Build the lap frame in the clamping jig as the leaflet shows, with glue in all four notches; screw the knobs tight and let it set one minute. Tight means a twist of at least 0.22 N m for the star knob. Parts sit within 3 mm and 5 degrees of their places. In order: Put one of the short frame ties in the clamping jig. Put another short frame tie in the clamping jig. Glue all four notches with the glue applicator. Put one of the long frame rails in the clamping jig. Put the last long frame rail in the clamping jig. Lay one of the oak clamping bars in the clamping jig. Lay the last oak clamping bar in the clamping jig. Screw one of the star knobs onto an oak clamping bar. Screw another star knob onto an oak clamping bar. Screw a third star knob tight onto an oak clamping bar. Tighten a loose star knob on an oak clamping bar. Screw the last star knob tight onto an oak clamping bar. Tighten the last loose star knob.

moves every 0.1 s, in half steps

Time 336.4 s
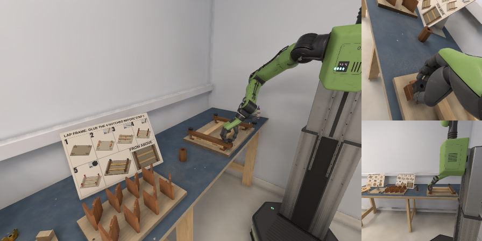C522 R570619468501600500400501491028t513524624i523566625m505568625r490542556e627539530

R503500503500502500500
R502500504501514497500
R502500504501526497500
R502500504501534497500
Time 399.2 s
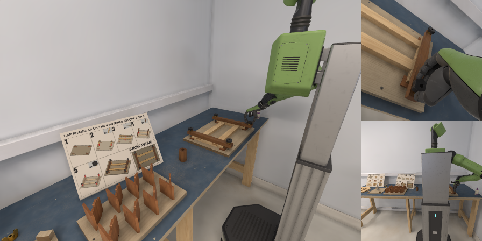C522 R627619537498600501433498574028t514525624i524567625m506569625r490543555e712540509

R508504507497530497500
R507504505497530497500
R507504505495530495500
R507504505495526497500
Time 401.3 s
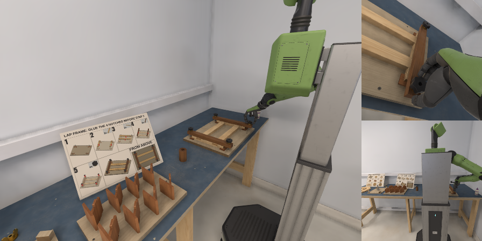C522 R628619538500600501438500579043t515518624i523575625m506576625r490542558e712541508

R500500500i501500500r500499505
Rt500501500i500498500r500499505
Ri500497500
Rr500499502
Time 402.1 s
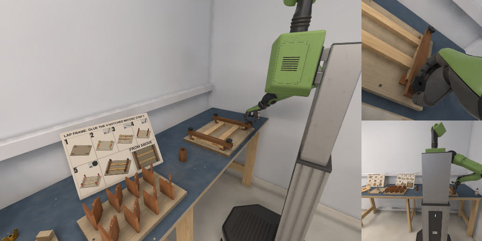C522 R628619538499600501430499572038t515520624i524573625m506573625r490540566e712538511

Rt500504500i500501500m500495500
Rt500504500i500501500m500499500
Rt500504500
Rt501507498i500496499m500495498
Rt502522493i499488497m499487495r500500498
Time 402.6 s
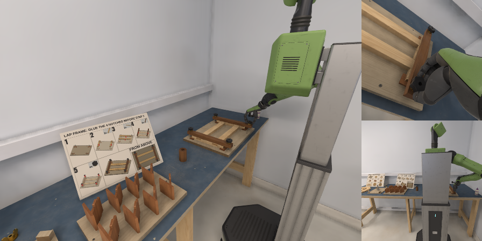C522 R628619538499600501430498572032t515525625i524573625m506571626r490540566e712538511

Rt504535486i498481495m499480492r500500497
Rt505538483i498480494m499479491r500500497
R498498498500502500500t505538483i498480495r500500497
R495498497500508500500i497480494m500480492r500500497
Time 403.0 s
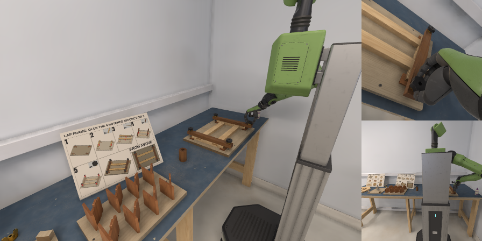C522 R628619538499600501430499572027t515527624i524571625m505568625r490540563e712538510

R493498497500518500500r500500497
R493498497498526498500r500500497
R493498497498530498500
R496498499495530497500t509539482r500501498
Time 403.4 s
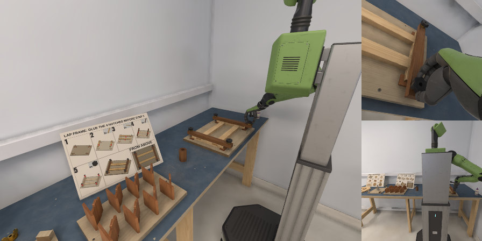C522 R628619538500600500443500582026t510527624i524569625m506568625r490540559e710546504

R496498499496528499500
R496498501496526499500t514539482i497482495r500501498
R498498500496526499500
R498498500496524499500t517540482i497484495r500501499
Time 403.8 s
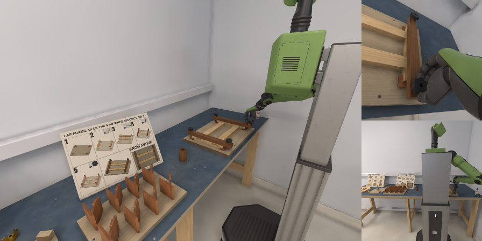C522 R627619538501600497460503591026t505527623i525567625m507568625r490541557e707553499

R500500500496518499500t519540482r500502499
R500498498498510498500
Rt522540481
hold
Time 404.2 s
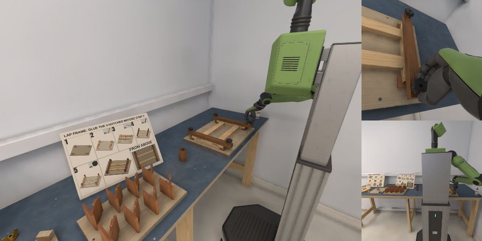C522 R627619538500600495466505594025t505527623i525567624m507568625r490543556e706555498

Rt523541481i496484495
R500500498500496500500t524541480m499479491
R500500498504484499500
R499498496504474499500
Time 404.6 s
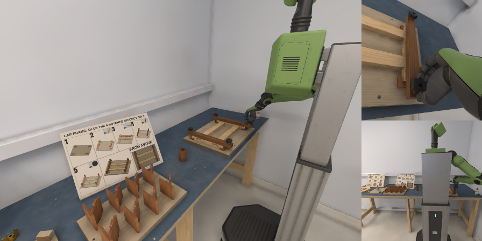C522 R627619538501600497458503591026t508526624i525568625m508568625r490543556e707552499

R499498496504472501500
R497498497502480502500t521541480i496482494
R495498497502492500500
hold
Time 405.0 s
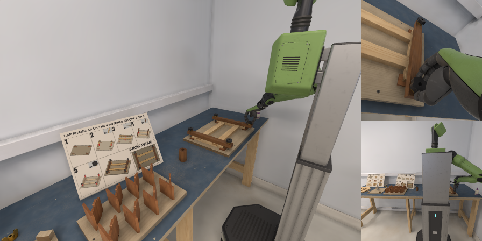C522 R628619538501600500446501584027t512526624i525569625m507567625r490543556e710547503

Ri495480493m498480491
hold
R498500498500500500500
hold
hold
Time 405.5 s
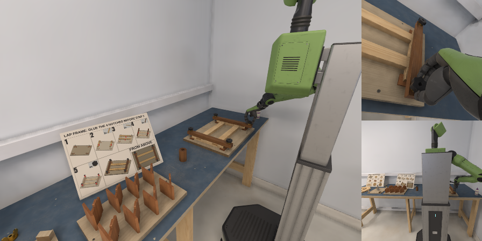C522 R628619538501600500445501584027t512526624i523570625m506567625r490543556e710546503

hold
R500500500500500500500
hold
hold
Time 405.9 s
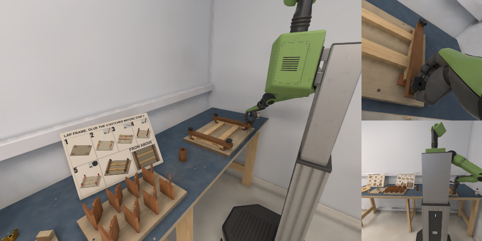C522 R628619538501600500444501583027t513527624i523570625m506567625r490543556e710545504

R498500498
R500500500500500500500
hold
hold
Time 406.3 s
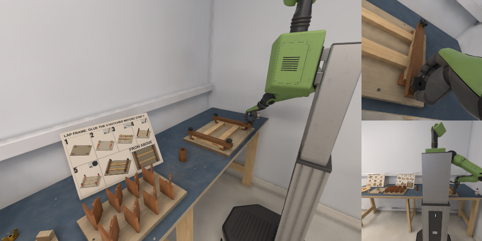C522 R628619538501600500443501582027t514527624i523570625m506567625r490543556e711545505

hold
R496500499500508500500t514534486i498483495m499484494
R493498497500512500500t506514497i499493499m500494498
R493498497t500499500i500501500m500501500
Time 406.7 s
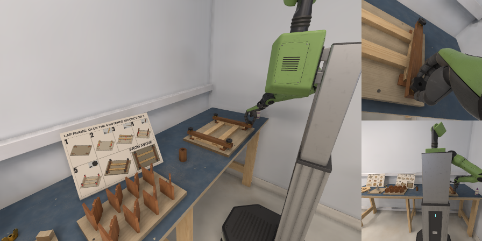C522 R628619538501600499446501584028t512526624i524570625m506568625r490543556e710546504

Rt501498500i499502500m500502500
Rt503497500i499504500m500502500
Rt503497500i500504500m500503500
Rt503490500i500509500m501509500r500498504
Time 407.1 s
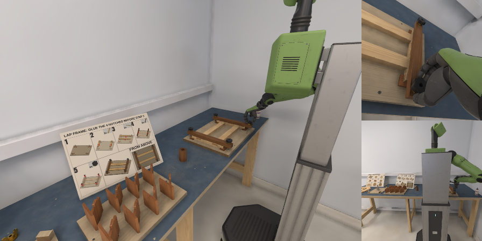C522 R627619538501600499447501585035t513522624i523574625m506571626r490543556e710548502

Rt502492500i500505500m501509499r500497506
R500500500500500500500t501496500i500501500m500504500r500497507
Rr500499506
R500492500e500492500
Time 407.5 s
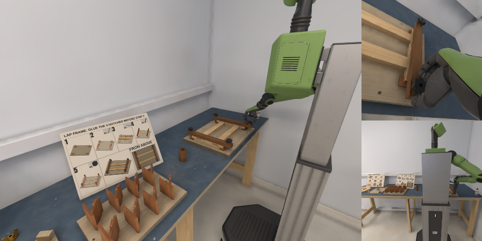C522 R627619538501600499447501585047t515515624i523578625m506578625r490540564e710548502

R500476500m500499500e500476500
R500460498r500500501e500460502
R500448498e502448510
R500448500e503446512
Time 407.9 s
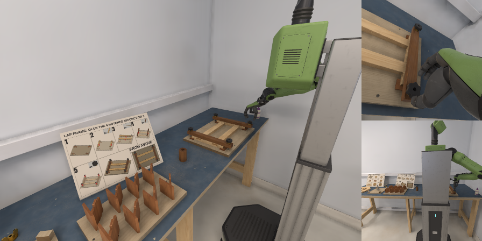C522 R627609538501600499447501585047t515516624i523578625m506577625r490540566e710540504

R500456500e501454504
R500460500e500460498
R500458500e500458500
R498458500e500460498
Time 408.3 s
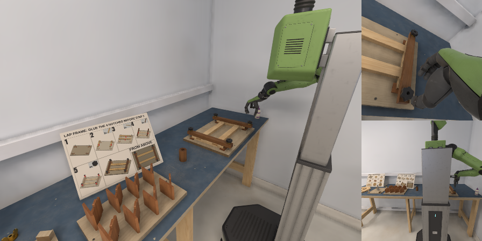C522 R627600538501600499447501585047t515516624i523578625m506577625r490540566e710530504

R498468500e497470488
R500484500e497484484
hold
hold
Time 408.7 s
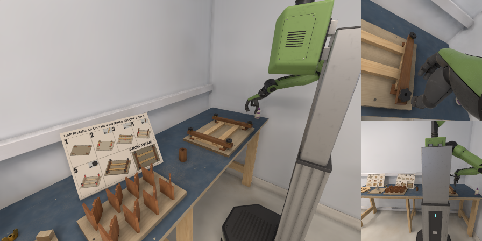C522 R627598538501600499447501585047t515516624i523578625m506577625r490540566e710526502

hold
hold
hold
B500500507
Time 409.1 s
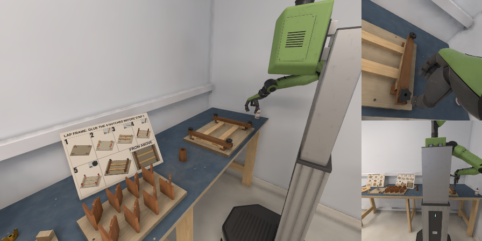C522 R627597538501600499447501585047t515516624i523578625m506577625r490540566e710526502

B500500520
R498498500 B500500536
R496500501 B500500551
B500500562
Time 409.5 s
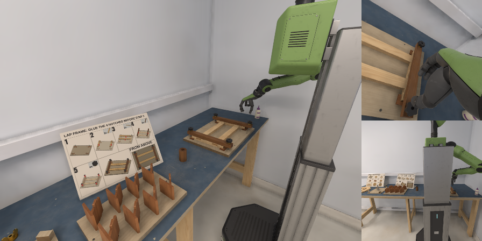C522 R615597537501600500437501578047t515516624i523578625m506577625r490540566e703526509

R498500498 B500500569
B500500572
B500500570
B500500565
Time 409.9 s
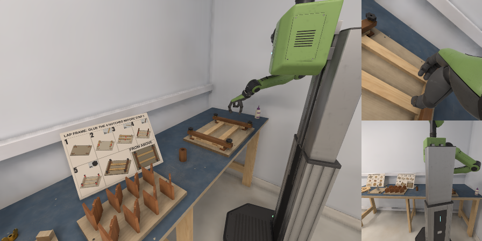C522 R596597532501600500424501565047t515516624i523578625m506577625r490540566e685527522

B500500555
B500500542
B500500526
B500500510
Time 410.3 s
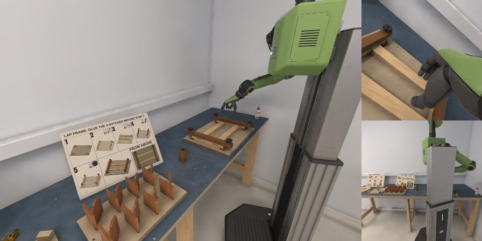C522 R583597527501600500416501555047t515516624i523578625m506577625r490540566e673527529

R502498500
hold
hold
hold
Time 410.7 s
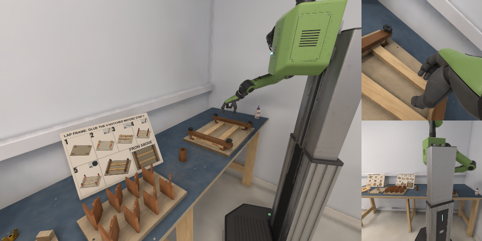C522 R583597527501600500416501555047t515516624i523578625m506577625r490540566e673526529

R498500502500502500500
R496506520500512498500
R491514539502524498500
R486522561502536498500
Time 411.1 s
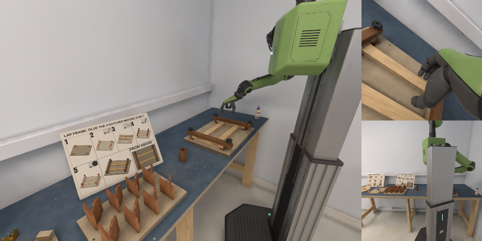C522 R582599532502600500423501564047t515516624i523578625m506577625r490540566e671528529

R483526574503546497500
R483528584505554497500
R482526590505558497500
R483520595505558497500
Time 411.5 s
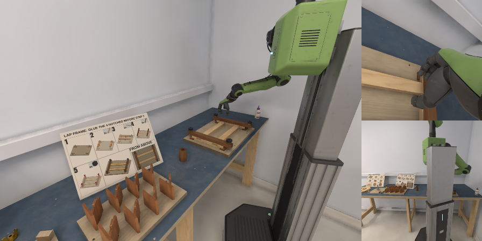C522 R579606550504600501454501589047t515516624i523578625m506577625r490540566e663538526

R483514593505558497500
R486508591507558497500
R488504590505558497500
R492502582504558499500
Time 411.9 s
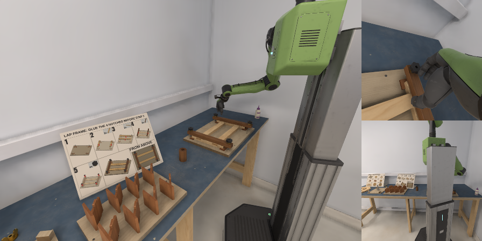C522 R576608568507600502495498600047t515516624i523578625m506577625r490540566e648545527

R492502572503558503500
R492502562503558505500
R493502552501558504500
R492500537501558504500
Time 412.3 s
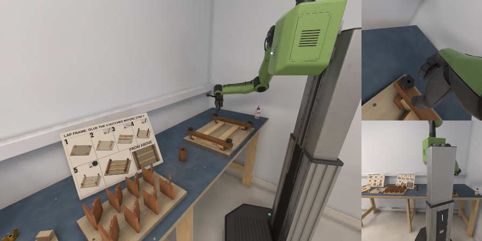C522 R574609580505600500537498593047t515516624i523578625m506577625r490540566e633547529

R488500526501556506500
R490498516501548504500
R492498510501540504500
R497500505502530502500
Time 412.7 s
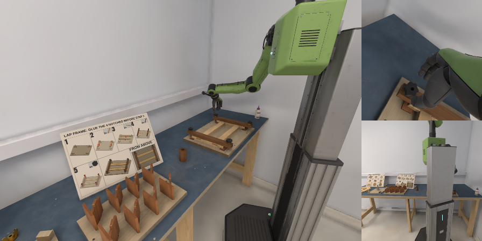C522 R571609583501600500566500575047t515516624i523578625m506577625r490540566e620548529

R499500504502522502500
R499498504502512500500
hold
R500498500500500500500
hold
R500500500
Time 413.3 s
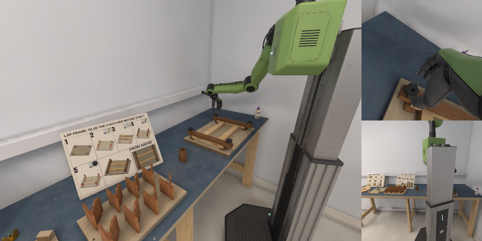C522 R571609584500600500572500570047t515516624i523578625m506577625r490540566e617547529

R500510500e500510500
R500526500e500526500
R500540500e500540500
R500540500e500542500
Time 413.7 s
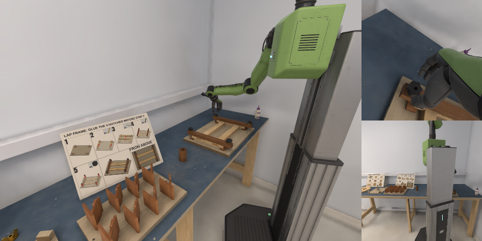C522 R572614584500600500572500570047t515516624i523578625m506577625r490540566e617552529

R498530500e500534500
hold
hold
hold
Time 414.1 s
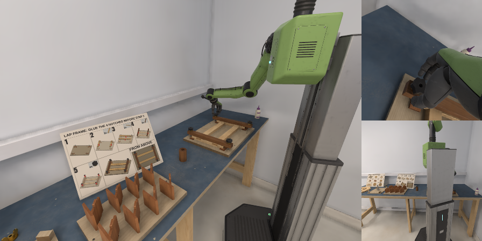C522 R571618584500600500572500570047t515516624i523578625m506577625r490540566e616556529

hold
hold
R479502512497500503500t500503500i500499500m500498500
R464502516495500505500t501514498i500493499m500493498r500501499
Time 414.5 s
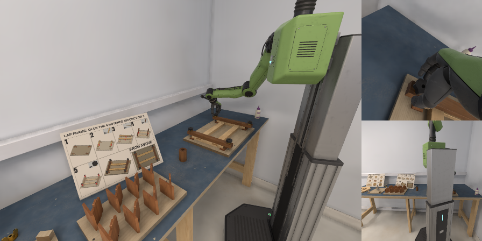C522 R569618586498600499572502570044t515517624i523577625m506576625r490540566e615556529

R479500493t500504500i500498500m500498500r500501500
R510500463500500498500t501513498i500493499m500493498r500500499
R537500453505500497500t499495501i500501501m500496500r500500501
R548502459505500495500m499492499
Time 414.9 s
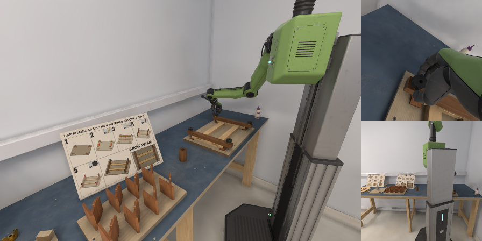C522 R572618581499600500571500570037t515524624i525579626m507575625r490540565e617557528

R542502479505500495500i498496500m499494499r500500501
R527500508505500495500m500499500
R504502538m500501500
R482502551498502500500
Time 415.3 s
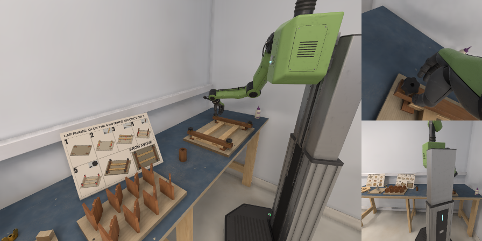C522 R576619584502600502571497570041t512518624i523574626m506573625r490540566e621557529

R464500543495500503500
R454498533494500507500t507504500
R458498513496500507500t511508500i500501500
R472502488497500505500
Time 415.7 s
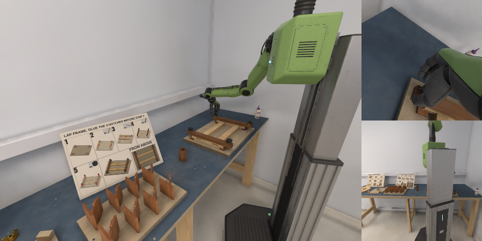C522 R567619588498600498571503570039t516520624i523574626m506574625r490540566e611554531

R496500462500500502500t501501500
R519498451502502498500t499499500
R538500451503502495500
R546502461504500493500t499499500i500499500m499492499
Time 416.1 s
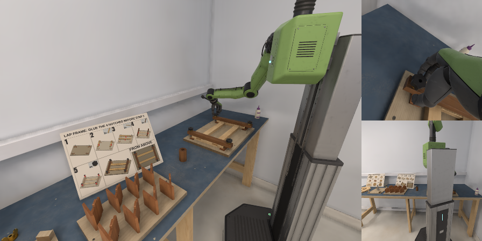C522 R572619580500600500572500570043t516519624i525579626m506576625r490540566e617557528

R541502482506500493500
R526500512i499495499m500499500
R502500535i500499499m500501500
R481502549498500500500
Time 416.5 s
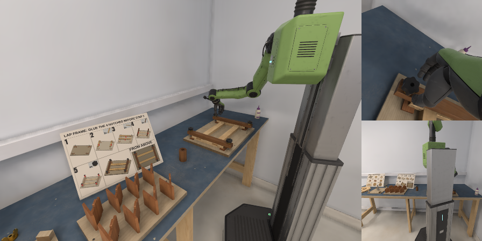C522 R576619584502600502571497570041t513518624i523573625m506574625r490540566e621557529

R463500545495500503500i500501500
R453498535494500507500t505505500
R458498513496500507500t508509500
R472502486497500505500t503504500
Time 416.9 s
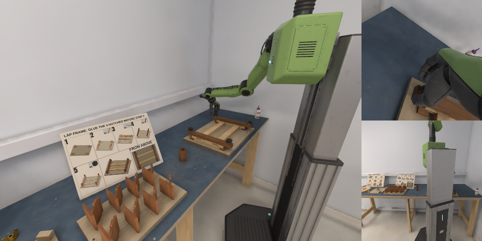C522 R567619588498600498571503570039t516520624i523574625m506574625r490540566e611554531

R498500463500500502500t500501500
R519496451502500498500t499499500
R538500451503500495500
R543502463503498495500m498492498
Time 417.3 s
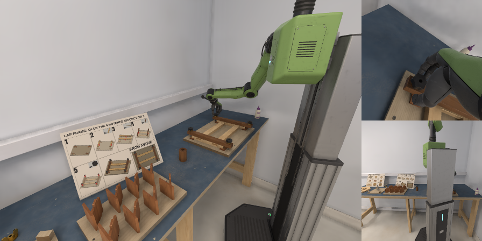C522 R570618582499600500571501570044t515520624i525579626m507579626r490540566e617557528

R522502495503476497500m499493499
R492498527500452498500i499494500m500499500
R483500529500440498500i500497500
R489502512502436498500
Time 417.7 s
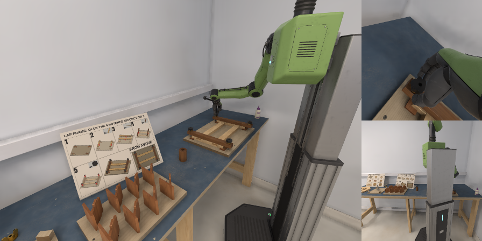C522 R572618584501600501548499588039t515519624i523573625m506574625r490540566e625556529

R500500502505436497500i501500500
R503498497507442497500i500501500
R501500496504464499500i500501500
R498502498502486500500
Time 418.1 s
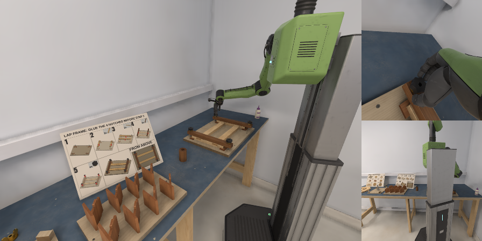C522 R572618584502600505510495599039t515519624i524574625m506574625r490540566e636554530

hold
hold
Rt500504500i500496500m500496500
Ri500495500m500495500
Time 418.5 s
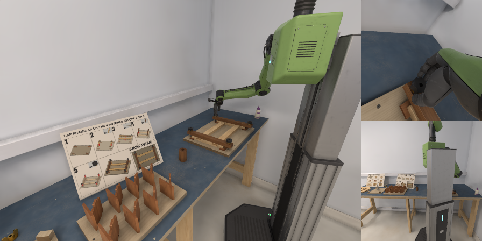C522 R571619584501600505510495599036t515521624i524572625m506572625r490540566e637554530

Rt500504500i500495500m500495500
Rt500504500i500501500m499500500
Rt500506499i500497499m500497499
Rt502522494i499489497m500489496r500500498
Rt504535487i498481495m500482493r500500497
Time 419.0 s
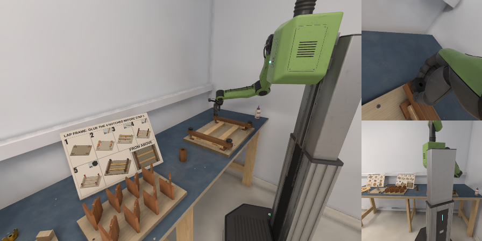C522 R572619584501600505510495599030t515525624i524570625m507569625r490540565e637554530

Rt505539484i497479494m499480492r500500497
R500498500500502500500t505539483i497479493m499480491r500500497
R498500500500506500500m499480492r500500497
R498500500498512500500r500500497
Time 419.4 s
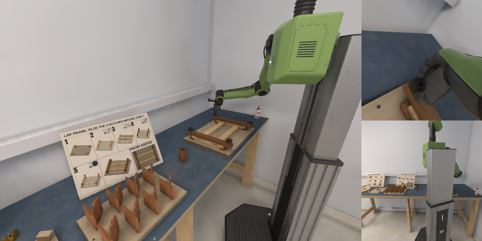C522 R572619584501600505511495599028t514525624i524569625m507569625r490541561e636554530

R500500500498522502500r500500497
R500500500498528502500
R500500500498530502500t507539483r500501497
R502500500498530502500
